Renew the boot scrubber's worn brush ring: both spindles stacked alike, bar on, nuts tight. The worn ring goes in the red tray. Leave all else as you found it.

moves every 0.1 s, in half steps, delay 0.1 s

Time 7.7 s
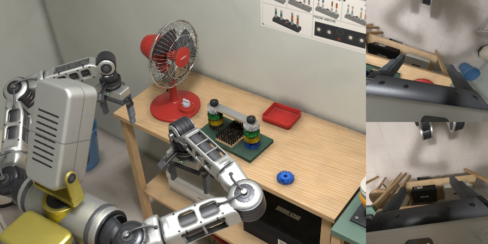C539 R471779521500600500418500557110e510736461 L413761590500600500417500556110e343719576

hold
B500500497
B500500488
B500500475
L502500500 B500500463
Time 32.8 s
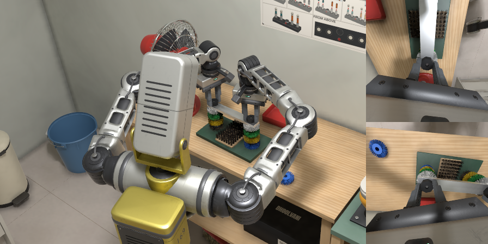C539 R525781595499600500405499530029e555735529 L494781624500600500424500435029e432731588

R500500502500432500500 L500500498500432500500
R500500502500474500513 L500500498500476500513
hold
hold
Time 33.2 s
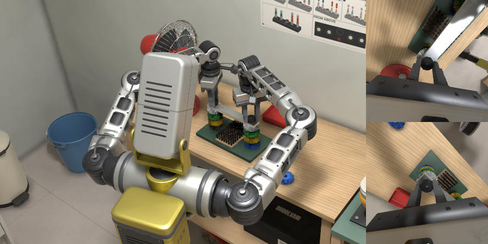C539 R525781595499600500402500478042e555736530 L494781624500600500466500406030e432729587

L500500500500500500500
hold
hold
R500500498500548498500 L502502500500548500500
R500500496500596498500 L502502500500596500500
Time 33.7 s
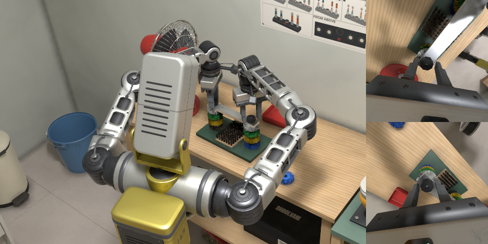C539 R525781595500600500402500482042e555736530 L494781624500600500463500407042e432729587

R500500498500614498500 L502500502500614500500e502506502
R500500500500616500500 L500500502500614500500
R498500500500616500500 L500500500498616500500
R500500500500616500500 L500500500498616500500e500502498
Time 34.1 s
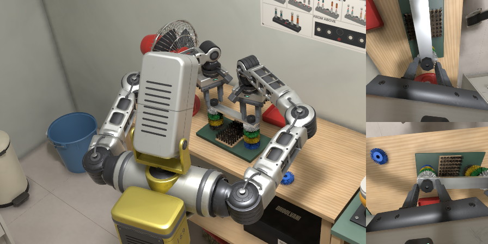C539 R525781594500600500421501561042e555734529 L495781624500600500406500465042e432731588

R500500500500616500500 L500500500500616500500
R500498500500616500500e498486496 L500498500500616500500
R500500500500616500500 L500500500500616500500
R500500500500616500500 L500500500500616500500
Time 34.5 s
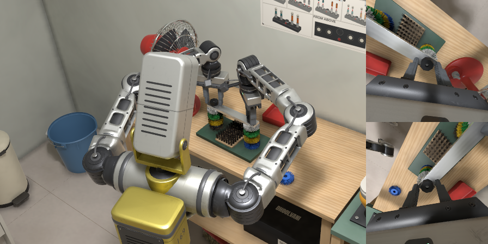C539 R525781594500600499495501600042e554733529 L495781624500600500412500548042e433732588

R500500500502616500500 L500502500500616500500e498504502
R500500500502616500500 L500502500500616500500
R500500500500616500500 L500498500500616500500
R500500500500616500500 L500500500500616500500e500504502
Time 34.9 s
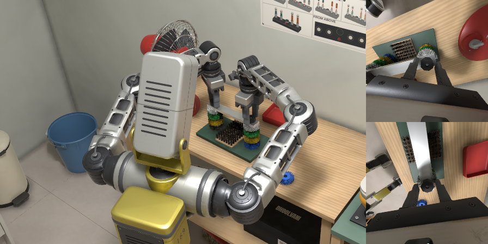C539 R525781594500600500572500569042e554731529 L495781624500600501479499598042e432733589

R500500500500616500500 L500500500500614500500
R500500500500614500500 L500500500500616500500
R500500500500614500500e494482497 L500500500498616500500e500502500
R500500500500616500500 L500500500498616500500
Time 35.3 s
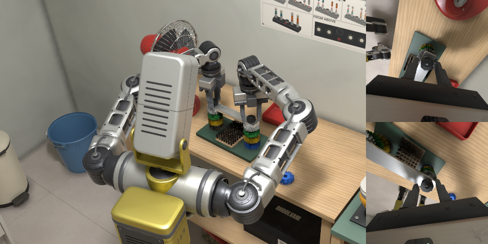C539 R525781594500600500600500492042e554729528 L495781624500600500560500580042e432735589

R500498500500616500500 L500498500500616500500
R500500500500616500500 L500502500500616500500
R500500500500616500500 L500502500500616498500e498502502
R500500500500608500500 L500500500500608498500
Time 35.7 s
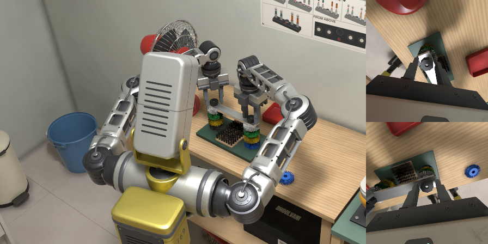C539 R525781594500600500559501419042e553725527 L495781624500600500600500507042e432736589

R500500500500568500500 L500498500500568500500
R500500500500526500460 L500500500500524500460
R500500500500504500460 L502500500500504500460
R500500500500500500471 L500500500500500500471
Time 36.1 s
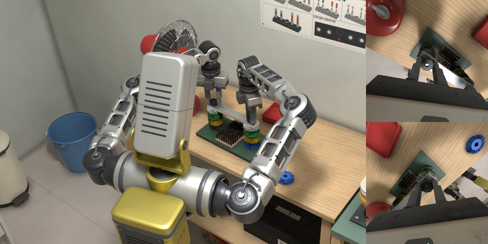C539 R525781595500600501521501402029e552724527 L494781624500600500594500466029e432736589

hold
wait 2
R500500498500452500500 L502500500500452500500
R500500498500404500500 L500500500500404500500e496494498
R500500500500384500500 L500500500500386500500
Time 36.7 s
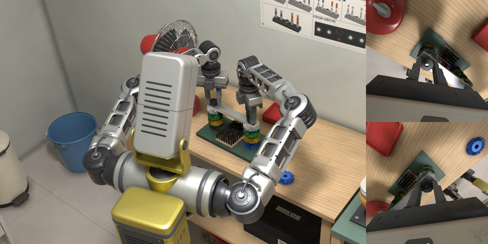C539 R525781595500600501533501406029e552724527 L494781624500600500598500479029e432736589

R500500500500382500500 L500500500500384500500
R500500500500384500500 L500500500500384500500e502492500
R500500498500384500500 L500500500500384500500
R500500498500384500500e500506504 L500500500500384502500
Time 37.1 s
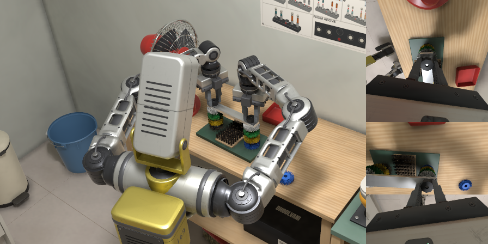C539 R525781595499600500593501463029e554727528 L494781624501600500580500559029e432735589

R500500498500384500500 L500500500500384502500
R500500498500384500500 L500500500500384502500
R500500498500384500500 L500500500500382502500e504490496
R500500498500384500500 L500500500500382502500
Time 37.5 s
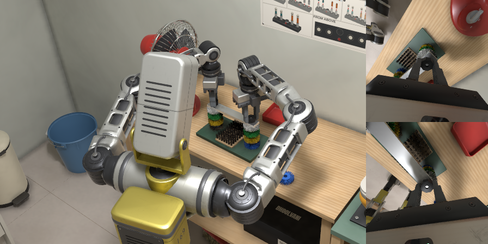C539 R525781595499600500589501546029e554730528 L494781624500600500508500600029e432734589

R500500498500382500500 L500500500500384502500
R500500498500382500500 L500500500500384502500
R500500498500384500500 L500500500500384502500e504494496
R500500498500384500500 L500500500500384500500
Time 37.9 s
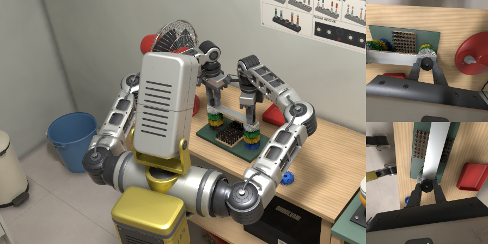C539 R525781595500600500522500597029e554732529 L494781624500600500429500571029e432733589

R500500498500384500500 L500500500500384500500
R500500498500384500500 L500500500500384500500e504492498
R500500498500384500500 L500500500500384500500
R500500498500384500500e500502502 L500500500500384500500
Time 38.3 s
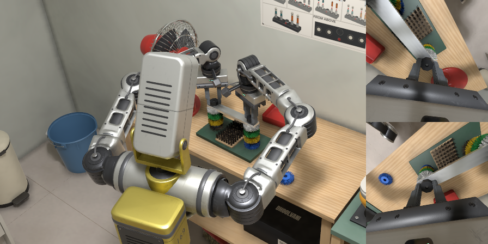C539 R525781595500600500441500581029e555734529 L494781624500600500400500493029e432732588

R500500498500384500500 L500500500500384500500
R500500498500382500500 L500500500500384500500e504492498
R500500498500390500500 L500500500500390500500
R500500498500432500500 L500500500500430500500
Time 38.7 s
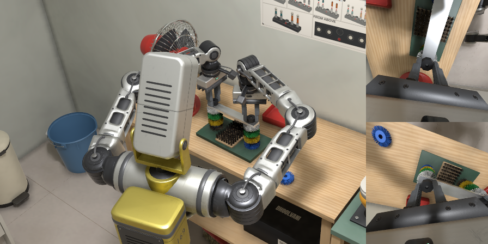C539 R525781595501600500400501508029e555735530 L494781624500600500440500420029e432730588

R500500498500474500513 L500500500500474500513
hold
hold
hold
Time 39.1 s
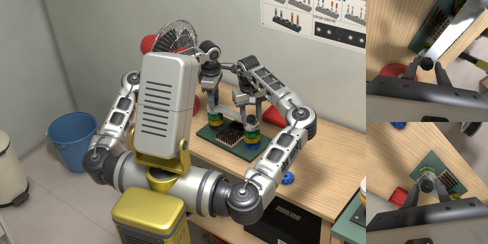C539 R525781594501600500403501477042e555736530 L494780624500600500468500405042e433730587

hold
hold
R500498502500548502500 L500500498498548500500
R500498504500596502500 L500500498498596500500e502502500
R500500502500614500500 L500500500500616500500
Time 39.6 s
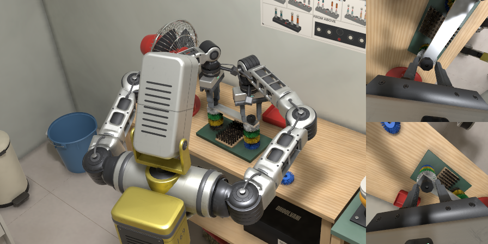C539 R525780595500600500400500501042e555736529 L494781624500600499446499416042e433730588

R500500500500616500500 L500500500500616500500
R500500500500616500500e498488498 L500500500500616500500
R500500500500616500500 L500500500500616500500
R500500500500616500500 L500500500500616500500e498500500
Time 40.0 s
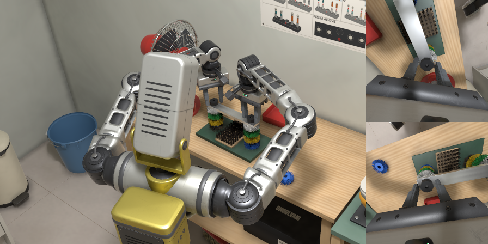C539 R525780595500600500435500576042e555734529 L495780624499600500401500486042e433732588

R500500500500616502500 L500500500500616500500
R500500500500616500500 L500500500500616500500
R500500500500616500500 L500500502498616500500
R500500500500616500500 L500500502498614500500e500502498
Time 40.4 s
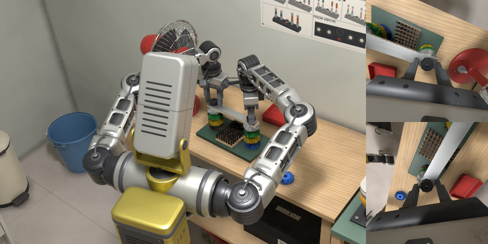C539 R525780595500600500515500599042e554732529 L495781624500600500424499566042e432733588

R500500500500616500500 L500500500500614500500
R500500500500616500500e496484498 L500500500500616500500
R500500500500616500500 L500502500500616500500
R500500500500616500500 L500500500500616500500
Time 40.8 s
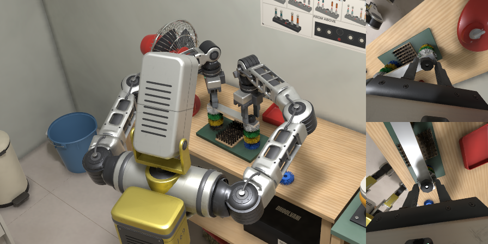C539 R525780595500600500578500562042e554730529 L494781624500600500489500599042e432734589

R500500500500616500500 L500500500500616500500e498502500
R500500500500616498500 L500500500500616500500
R500500500500616498500 L500500500500616500500
R500500500500614500500 L500500500500616500500
